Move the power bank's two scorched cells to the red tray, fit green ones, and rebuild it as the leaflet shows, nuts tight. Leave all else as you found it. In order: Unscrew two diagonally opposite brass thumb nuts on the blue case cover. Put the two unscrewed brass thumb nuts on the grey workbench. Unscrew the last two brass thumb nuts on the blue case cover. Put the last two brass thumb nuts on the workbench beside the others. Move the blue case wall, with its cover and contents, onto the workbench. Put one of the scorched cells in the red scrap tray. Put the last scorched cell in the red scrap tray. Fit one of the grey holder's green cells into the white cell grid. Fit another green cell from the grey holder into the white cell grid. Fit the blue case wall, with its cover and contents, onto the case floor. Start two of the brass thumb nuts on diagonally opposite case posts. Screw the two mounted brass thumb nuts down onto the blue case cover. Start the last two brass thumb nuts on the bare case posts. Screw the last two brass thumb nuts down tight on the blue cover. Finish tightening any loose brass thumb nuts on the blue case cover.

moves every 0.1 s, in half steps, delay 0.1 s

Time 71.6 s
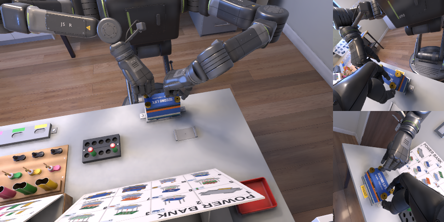C554 R477638370500600500565500424015t515525625i515568625m506543573r490540566l478539559e383572383 L505638365500600500587500451015t515474624i516432625m506456574r490460566l479461560e577600404

R501498504500612500500 L499500503500612500500e409484450
R501498504498612501500 L499500503499612498500e410446463
R501500504499600503500 L501498502499598498500e422430477
R500504504501578502500 L501502502499576498500e442444489
R499512503501554502500 L501510502499552498500
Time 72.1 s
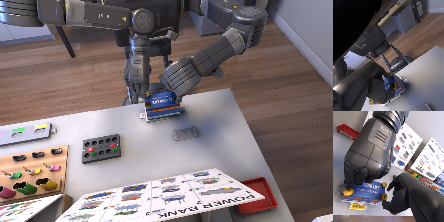C554 R477638370501600499477500403015t515525625i515568625m506543573r490540566l478539559e410564379 L505638365499600500511500401015t515474624i516432625m506456574r490460566l479461560e556592394

R500516500501532502500 L500516500499532498500
R501514502500516500500 L500516500499516498500e488500496
R501510504500508500500 L499512503499508498500e493500499
R500506504 L499504503
R499502503
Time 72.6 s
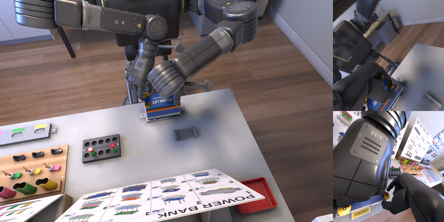C554 R477641370500600500450500414015t515525625i515568625m506543573r490540566l478539559e418565378 L505642364500600500482500402015t515474624i516432625m506456574r490460566l479461560e551589393

hold
hold
R501498502500498500500t500505500i499497500 L499498503498496501500t500497500i500502500
R501498502500494500500t500506500i500496500 L499498503498494501500t500496500i500504500
R499498503500492500500t500506500i500495500 L501496504500494500500t500496500
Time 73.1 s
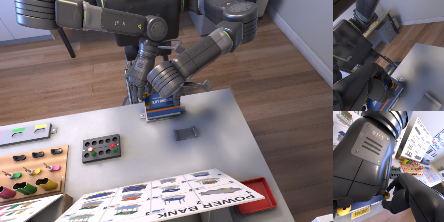C554 R477642370500600500450500413012t515528625i515567625m506543573r490540566l478539559e419565378 L505642364500600499484499401013t515472624i516433625m506456574r490460566l479461560e551590393

R499498503500492500500t500506499i500495500 L501498502501492502500t500496500i500504500
R500496500500490500500t500501499i500495500 L499498503500490500500t500501500i500504500
R500498500500486500500t500505499i500497499 L499498503500484500500i500504500
R499498503500472500500t501511497i501492497m500500498r500500498l501500498 L499498503500472500500t500497499i500501499
R499498503499458498500t502517495i502488496m500500497r500500497 L501498502500458500500t501490498i501506498m500500498r500500498l500500499e523498508
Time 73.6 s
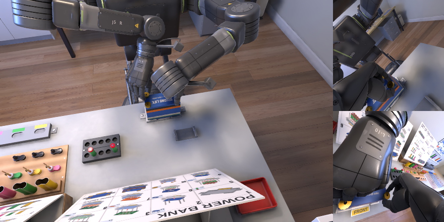C554 R477642370500600500460500408008t515530625i515563625m506543574r490540566l478539559e416566378 L505642365500600500494500400010t515472624i516437626m506456574r490460566l479461560e552590393

R498496501499442498500t501516495i502487496r500500497l501501497 L499498503500442500500t501486497i501511497m500500497r500500497l500500497
R498496501500430500500m500500497r500500497 L499498503500430500500i501511497m500500497r500500497l501500497
R501496502500424500500m500500497r500500497l501500498e421518506 L499498503501424502500i501512496m500500497r500500497e555500525
R501496502500424500500m500500497r500500497l500500498 L500498500499424503500t502487496m500500497r500500497l501499498
R501496502499422498500t500512497i502489497m500500497r500500497l500500498 L501498502498424501500m500500497l500500498
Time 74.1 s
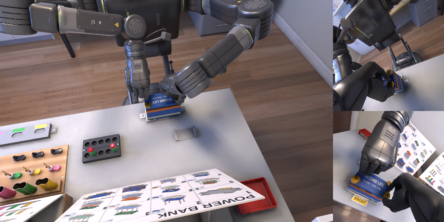C554 R477642370500600500517500401006t516532624i515563625m506544569r490540561l479540555e401569378 L505642365500600500550500414007t515469624i515438625m506456570r490460562l479461556e563590397

R499498503499424498500t499508498i501493498m500500497l500500498e420532515 L501498502500424500500t501489497i501509497m500500497r500500497l500500498e558492537
R499498503499424498500t499506498i501495498m500500497r500501498l500501498 L501498502500424500500t500494499i501505499m500500497l500500498
R501498502500424500500m500501498 L501498502499424503500m500500497r500499498l500499498e555484545
R500498500500422500500t499507498i501493498 L501498502499422503500m500500497
R500498500500422500500i501494499r499502499 L500498500498422501500m500500499r500498499l500499499e543470547
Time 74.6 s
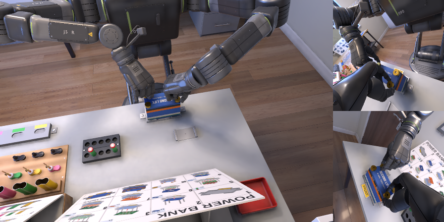C554 R477642370500600500576500435007t515532624i515563625m506544565r490541558l479541552e382576382 L505642365500600500594500466008t515470625i516437625m506456566r490460558l479460553e578587407

R498498501499422498500 L500498500500424500500
R498496501499424498500t500508498i501493498 L500498500500424500500t501493498i501507498
R500498500500424500500t500510498i501491498m500500499 L501498502499424503500i501508498m500500499r499499499e511442543
R501498502500422500500t500510497i502489497r500500499l500501499 L501498502499424503500
R501498504500422500500t499509497i501491497 L499498503500422500500t501492498m500499499l500499499
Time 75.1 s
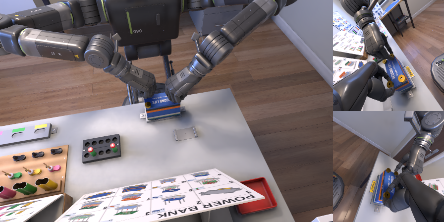C554 R477642370500600500600500499007t515532625i515563625m506545564r490543557l478541552e376586382 L505642365500600500594500534008t515469624i516437625m506456564r490458557l478459552e585577419

R501500502500424500500t500511497i501490497r500501499 L498498501500424500500i501509497m500499499e427376532
R499498503500436500500t501512496i502489496r500501499 L498498501500438500500t501491498r500499499
R499498503500450500500t501514496i502488497m500501499e527516482 L501498502500452500500i501509497
R501498502498458501500t501513496i502489497 L501498504500458500500t502490497e416430516
R501498502498460501500t500508498i500493498 L501498504500460500500e444460510
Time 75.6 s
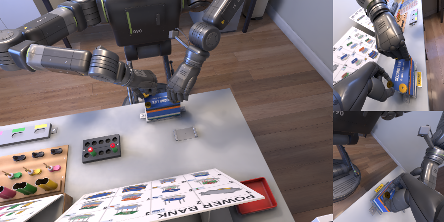C554 R477642370500600500585499553007t515532624i516563625m506545563r490543556l478542551e383595375 L505642365500600500562500579008t515469624i516438625m506455563r490457556l478458551e567549427

R501498502500456500500t500506498i500494498m500499501 L501498502500456500500t502490497i501510497m500500499e467482503
R501500502500454500500m500499502r500499501l501499501 L501498502500452500500i501511497e491500493
R501500502500450500500t501506499 L501498502500446500500e509514484
R501496502498440501500 L500498500498438501500t501489497i502513496e510524472
R501498504499432503500 L500498500498432501500t500487496i502514495e502530462
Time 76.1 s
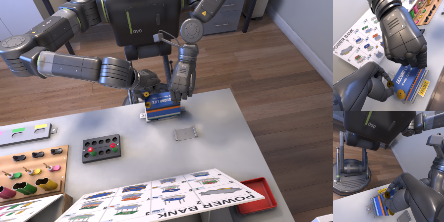C554 R477642370501600500555499583007t515532624i515563625m506544564r490542557l479541552e392597371 L505642365500600500523500597007t516468624i515437625m506455562r490457556l478458551e560545427

R501498502499440503500t500507498 L499498503500440500500e494526464
R501498502500456500500t500509497i501492498 L499498503500454500500i502513496e491518471
R501498502500476500500t500511497i501491498m500500499r500501499l500501499 L499498503500476500500
Rt500506499i501494499 Lt499489497i502511497r500500499
Rm500500501 Lt499494498i501507498
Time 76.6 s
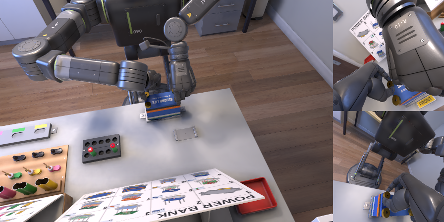C554 R477642370500600500518500598006t515532624i515563625m506544564r490543557l478542552e404598368 L505642364500600500483500599007t516468624i515438625m506455562r490457556l478458551e560550420

Rt500506498r500500501l500499501 Lt499495499i501506499m500500501r500501500
Rt500509498i501493498 L501498502t500493498i501508498m500500502r500501501
R499496503t500511497i501491497m500501500 L501496502t500491498i501510497m500500501e509508496
R499492503m500501499r500500499l500501499 L501494502r500499500e515514494
R501490502t501511497i502490497 L501492502t500490497i502510497m500500499r500499499e515514494
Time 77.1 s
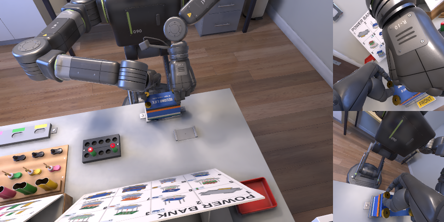C554 R477642370500600500518500598007t515532625i515563625m506545564r490543558l478541552e404598368 L505641365500600500483500599008t515469624i515437625m506455564r490458557l478458551e560550420

R501492502m500500499 L501492502e513512495
R501494502 L499492503e507508497
R499496503m500500499r500501499 Li501510497e503506497
hold
hold
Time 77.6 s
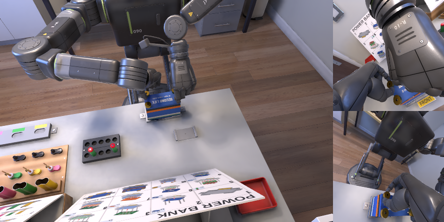C554 R477640370500600500518500598007t515532625i516563625m506545563r490543556l478542551e404597368 L505640365500600500484500599007t515469624i516438625m506455563r490457556l478458551e563552419

hold
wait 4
R496478500500510500500 L503478501500506500500e520508507
R490460496500526500500 L511460500500516500500e546518518
R481464490500552500500 L526466496500540500500
R471484488500574500500t503511497i501490497e417490525 L538484493500564500500
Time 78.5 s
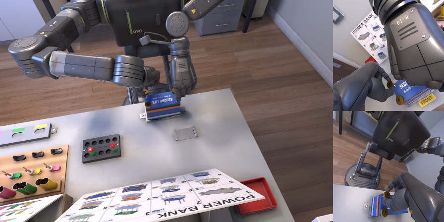C554 R476637369500600500527500596007t515532625i516563625m506545563r490544556l478542551e402595369 L506637364500600500489500599007t515469624i515438625m506455563r490457556l478458551e568554421

R468496485500582500500t503512497i501489497e408490533 L544494491500572500500t500489497i502511497
R470498484500582500500t502513496i501488496e414492537 L544496491498572501500t500486496i502514495
R470498484500580500500i501487496e421494540 L540500493498572501500t501484495i503516494e572578525
R470500484500578500500i501488496e427492542 L540502493497570499500t501482494i503519493e568606509
R470506484499578498500t500511497e430490545 L542516492499570498500t502479493i504520493e555614497
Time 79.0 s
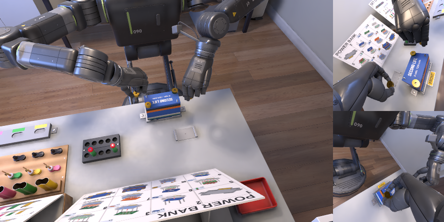C554 R469635365500600500583500556006t516533625i515563625m506545563r490544556l478542551e380593378 L516635362500600500548500588007t515469624i515438625m506455563r490457556l478458551e589569430

R467514483499584498500t500512496i502487496e434488550 L546536492500572500500t502478492i504521492e537602491
R469534487500578500500t500515495i502485495 L536558494500560500500i503521492
R477564490500562500500t501517494i503483494 L520576496498536501500
R487586494500538500500t501519493i503481493 L506584500
R493594499500518500500t502521492i504479492 L501580502t503481494i503519493
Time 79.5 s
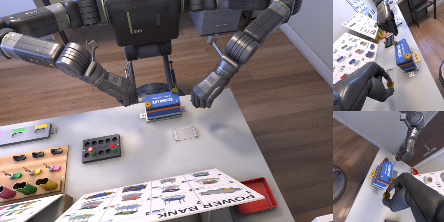C554 R461643361500600500600500492006t516533624i515563625m506545563r490543556l478542551e365592388 L525646360500600500585500552006t514468624i516438625m506455563r490457556l478458551e598592429

R498580501t502522492i504477491e501526493 L499564503499500498500t502488497i502513496l500500499e496520489
R499558503e504518494 L499544503t501491497i501509497e496510491
R499538503e504512494 L501526502e499510496
R499526503t501516495i503483494 L501520502e498512494
R501516502t500509497i502489497 L500514500e499506496
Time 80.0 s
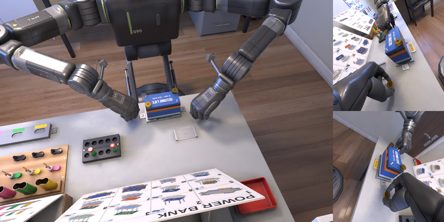C554 R460662360500600500599500484005t516533624i515563625m506545563r490543556l478542551e364598388 L526662360500600500586500551007t515469624i515438625m506455563r490457556l478458550e598598427

R501508502
L499500503
Rt500512497
Rt500514496i502486496
Rt500508498i501492498 Lt500495499i501505499
R498498501t500501500i500499500 Lt500499500i500501500
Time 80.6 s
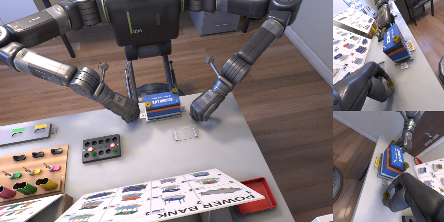C554 R461664360500600500599500484006t516532624i516563625m506545563r490543556l478542551e365599387 L525664360500600500586500551007t515469624i515438625m506455563r490457556l478458550e598599427

Rt500499500i500501500 Lt500501500i500499500
Rt500498500i500502500 Lt500501500i500498500
Rt500498500i500502500 Lt500502500i500497500
Rt500497500i500503500 Lt500502500i500497500
Rt500496500i500504500 Lt500503500i500497500
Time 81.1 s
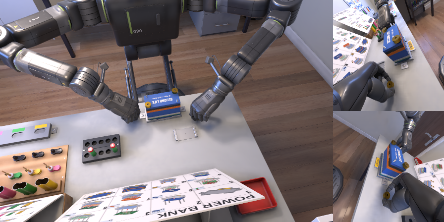C554 R460664360500600500599500484010t515530625i515565625m506545563r490543556l478542551e365599387 L526664360500600500586500551010t515471624i515436625m506455563r490457556l478458550e598599427

Rt500496500i500504500
Ri500503500
Rt500498500i500502500 L501496502
Li499498500
Li499499500m500500501r500500501l500500501
R501488502 L498486501m500501505r500502504l501502503
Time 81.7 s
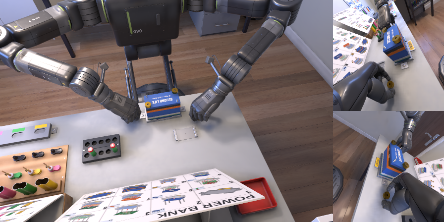C554 R460664360500600500599500484016t515526624i516569625m506545563r490543556l478542551e365599387 L526664360500600500586500551015t515474624i515432625m506455563r490457556l478458550e598599427

R501472502t500501500 L499464503t500501500m500501506r500501503l501503504
R501448502t500500499i500499500m500499504r500499502l500499501 L499438503r500502506l501501504
R499426503t500499500m500498507r500498506l501498505 L499412503r500501504l500500503e499464509
R499410503t500499500m500498508r500499504l500499503 L495396504500508500500m500500502r500500504l500500502e495460504
R501404504500502500500m500500506r500498506l501499505 L487390510500520500500m500500502r500500502l500500502e490464496
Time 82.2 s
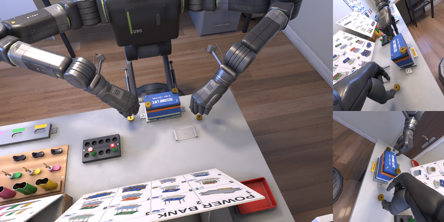C554 R460652360500600500599500484016t515525624i516569625m506543568r490542560l478540554e364596388 L525649360500600499586500551015t515474624i515432625m507456568r490459563l478460556e598594428

R513412501500518500500m500500502l501499504 L473412519502542499500m500500502r500500502e483482479
R534428499500544500500m500500502 L456446531500568500500m500500502r500500502l501500502e474494461
R549454500500564500500m500500502r500500502l500500502 L446478537500584500500m500500502r500500502
R554478500500572500500 L444494538500586500500m500500502
R555496502500574500500m500501502l500500501e569438474 L444502538502586499500m500500502l500500501
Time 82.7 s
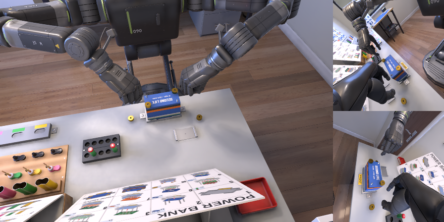C554 R468634360500600500588500452016t515525624i516569625m506543573r490540565l479539559e368583388 L516634366500600499600500500015t515474624i515432625m507457571r490459566l479460558e593590422

R555506502499574498500e587444469 L445504539502586499500m500500502
R548512500499566498500e587460469 L448508536500580500500m499500502
R531522503499542498500e564482476 L461520526500558500500
R513528501500520500500 L478532515500534500500
R503528503 L492532507
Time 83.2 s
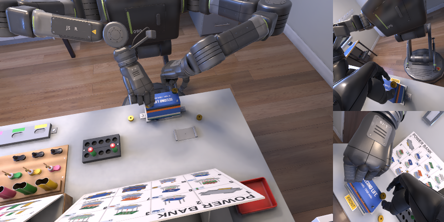C554 R479638359500600500552500415016t515525624i516569625m506544574r490540566l479539559e387572381 L503637374500600500580500440015t515474624i515432625m506457574r490459566l479461559e579594407

R501522504 L497528503
R500512504 L499514503
L499504503500500500500
L501498502e497494499
hold
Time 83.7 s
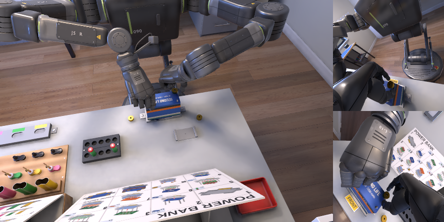C554 R479642360500600500551500414016t515525624i516569625m506544574r490540566l479539559e389573380 L503642375500600500577500437015t515474624i515432625m506457574r490459566l479461559e578597405

hold
hold
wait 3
R500498500500498500500t500503500i500497500 L499498503500496500500t500497500i500503500
R500500500500494500500t500504500i500496500 L499498503500494500500t500496500i500504500
R501500502500492500500t500504500 L499498503500494500500t500496500
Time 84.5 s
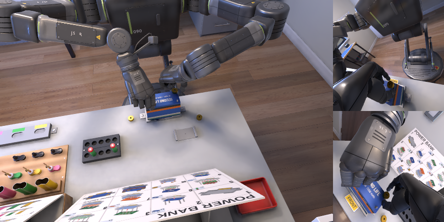C554 R479642359500600500552500414014t515526624i516567625m506544574r490540566l479539559e389574380 L503642375500600500579500438013t515473624i515433625m506457574r490459566l479461559e578596405

R501498502500492500500t500504500i500496500 L501498502500492500500t500496500i500504500
R501498502499490498500t500504500i500496500 L501498502500490500500t500501500i500504500
R499498503499486498500t500504500i500496500 L499498503500486500500i500504500
R498498501500472500500t499500500i500499500 L499498503500472500500t501495499i501505499r500500499
R500498500500458500500t500506498i501493498m500500499l500500499 L500498500500458500500t502487497i502510497m500500497r500500497l500500498e528490526
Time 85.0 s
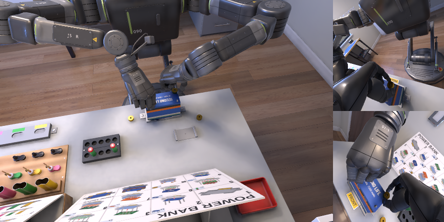C554 R479642360500600500561500421008t515531625i515564626m506544575r490540566l479539559e387575380 L503642375500600500584500446010t514472624i515437626m506457574r490459566l479461559e580596407

R501498502500442500500t501512496i502487495m500500497r500500497l500500497 L500498500500442500500t502482495i502515494l501500497
R499498503500432500500t501517494i502483494l501500497e472524505 L501498502500432500500i502515494m500500497r500500497
R499498503500426500500t501516495m500500497r500500497 L501498502498426501500t502483495i502516494m500500497r500500497l501499498
R499498503499424498500m500500497r500500497l501501498 L501498502498424501500t504484495i503515495m500500497r500500497l500500498e531466546
R499498503499422498500m500500497l500500498 L501498502498424501500m500500497r500500497l500500498
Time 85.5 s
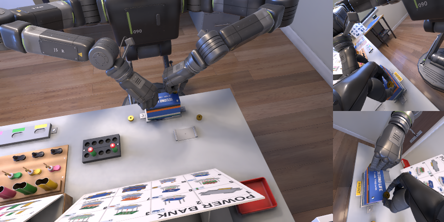C554 R479643359500600500594500466006t516532624i515562625m507544571r490540562l479539556e380581381 L503643375500600500600500501006t512469624i516439625m506457570r490459562l479460556e588592416

R499498503498424501500t500515495m500500497r500500497l500500498 L501498502500426500500i502515495m500500497r500500497l500500498
R501498502498424501500m500500497r500500497l500500498 L501498502500426500500e503444529
R501498502500426500500 L499498503500428500500m500500497r500499497l500499498
R498498501500426500500m500500497r500501498l500501498e542530475 L499498503500428500500
R498498501500428500500 L499498503500426500500
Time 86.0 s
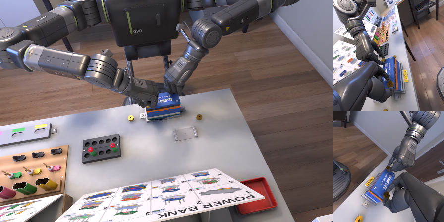C554 R479643359500600500595500532006t516532624i515562625m507544567r491540558l479540553e384593376 L503642375500600500578500562006t513468624i515438625m506457565r490459557l479459553e591579424

R499498503500428500500m500500497r499501498 L501498502500426500500t505484496m500499498r499499499l500499499
R499498503500426500500e564514476 L499498503500424500500
R501498502498424501500i503483494m500501498r499501499l500501499 L499498503500422500500
R501498502498424501500 L499498503500422500500
R498498501500424500500e572504486 L499498503500424500500e435470461
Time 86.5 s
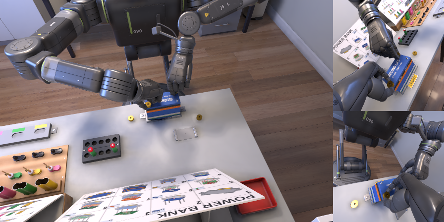C554 R479642360500600500554500584006t515532624i515562625m507545563r490542556l478541551e398598370 L503642375500600500522500598006t514468624i515438625m506456563r490458556l478458551e582569421

R498498501500424500500 L499498503500424500500
R499498503498424501500 L499498503499424498500e422470462
R499498503498424501500e568492497 L499498503499424498500
R499498503498426501500e563474501 L499498503502424499500
R501498502498426501500e559456507 L499498503500426500500
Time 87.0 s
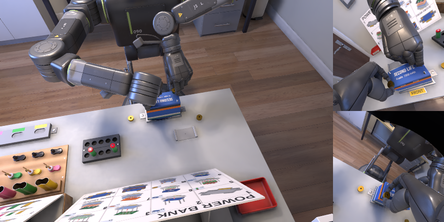C554 R479642360501600500488500599007t515532624i515562625m507545563r490542556l478542551e416598367 L503642375500600500455500589006t515468624i515438625m506456563r490458556l478458551e564562411

R501498502498436501500e549456508 L499500503500436500500
R498496501498452501500e533466508 L499498503500452500500
R498498501500474500500 L498498501500472500500
R499498503500490500500
Re504496500
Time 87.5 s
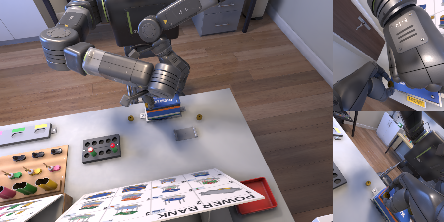C554 R479643359501600500448500585007t514532624i515562625m507545563r490542556l478542551e426590369 L503642375500600500421500562006t515468624i515438625m506456563r490458556l478458551e552560406

hold
L499498503
Rt502513496i502487496r500501500 Lt502487496i502513496r500499499
R500496500t501506499i501494499 Lt501494499i501506499
R498494501t500499500i500501500r500499500 L499496503t500501500i500499500r500501500
R499488503500504500500r500499500 L501490502500504500500r500501500
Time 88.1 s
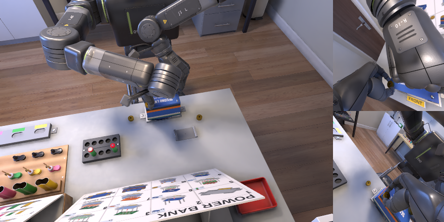C554 R479642359500600500448500585008t515531624i515563625m507545563r490542556l478542551e426589369 L503642375500600500422500562007t515469625i515437625m506456563r490457556l478458551e552561406

R499482503500512500500t500498500i500501500 L501484502500512500500t500502500i500499500
R501482502500534500500t500498500i500502500 L499480503500534500500t500502500i500498500
R501484502500560500500t500497500m500500501r500500501l500500501e468494500 L499482503500560500500t500504500i500497500m500500501r500500501
R498488501500586500500i500503500m500499505r500500503l500499504e444490501 L500488500500586500500m500502504r500501504l500500503
R499490503500604500500t501498500m500498507r500499504l500499503e420490504 L500492500500604500500m500501507r500501503l501502505e600524544
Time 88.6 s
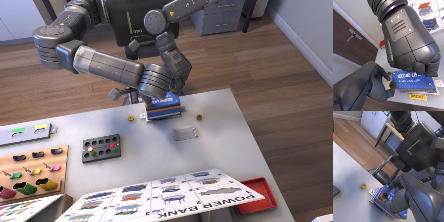C554 R479639359500600500477500597012t514528624i515565625m507545563r490541557l478542552e422588369 L503639375500600500445500583013t515473625i515434625m506456564r490459557l478458551e558560409

R499494503500614500500m500497505r500499507l501498505e404492508 L499496503500614500500i500499500m500500505r500501506l500501503e609540551
R499496503500612500500m500498504l500500503 L500496504500612500500m500500503l501502504
R498496501501602497500m499499503r500500504l500500503e408484522 L501496504498602501500m500500502r500501503e584542553
R498498501501590497500r500500502 L501498502499590503500m500500502r500500502l501501503
R499498503499584498500m500501502 L498498501501582502500m500500502r500500502l500500502
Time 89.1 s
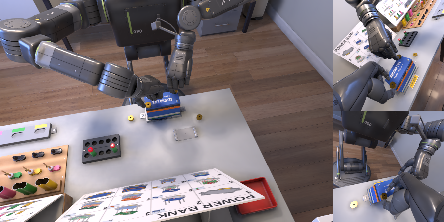C554 R479638359500600500567500575013t515527624i515567625m506542571r490540565l478540558e399585372 L503638375501600500537500593014t515474625i515432625m506457570r490460563l479461558e583569422

R499498503499580498500t500499500r500500501l501500501 L500498500501580502500m500500502
R498498501499576498500e454456536 L500498500499576503500m500500502r500500502
R498498501500574500500m500501501l501499501 L500498500499574503500m500500502e518566486
R499496503500578500500m500501501 L500498500500580500500m500499502
R501498504499584498500m500501501 L501498502500586500500
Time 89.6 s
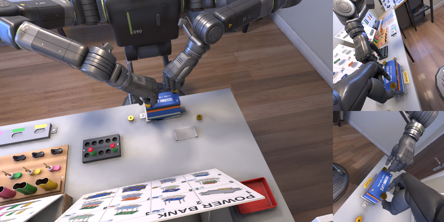C554 R479638359500600500599500513014t515526624i516568625m507543573r490540566l479539559e386575380 L503638375500600500588500547014t515474625i515432625m506457573r490460566l478461559e592581424

R501498504499584498500e540380562 L499498503500586500500
R500496504500566500500 L499498503500568500500
R499496503498548501500 L499498503498548501500
R498500501500538500500 L501502502500538500500
R498498501500536500500e554450539 L500500500500536500500
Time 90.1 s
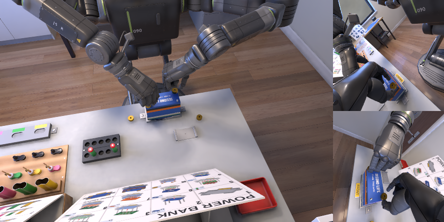C554 R479638360500600500589500455015t515526624i516568625m507543574r490540566l479539559e395549395 L503638375500600500599500488015t515474625i515432625m506456574r490460566l478461559e588592416

R498498501500538500500e538472526 L498498501500536500500
R499498503500538500500e532480520 L498498501499538498500
R501496502500544500500e533482517 L498498501499544498500
R501496502500552500500e523492504 L499498503500552500500
R501498502500558500500e509508485 L499498503500556500500
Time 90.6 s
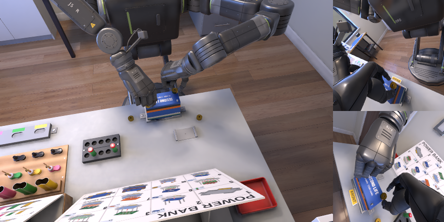C554 R479638359500600500567500426015t515526624i516568625m507543574r490540566l479539559e406540402 L503638375500600500588500453015t515474625i515432625m506456574r490460566l478461559e583595409

R500498500500560500500e506518472 L498498501499558498500
R500500500499564498500e513524467 L498502501499562498500
R499504503499568498500e524528462 L498504501500566500500
R499510503500556500500e526530462 L499508503502556499500
R501512502501538502500e520530464 L499512503499538498500
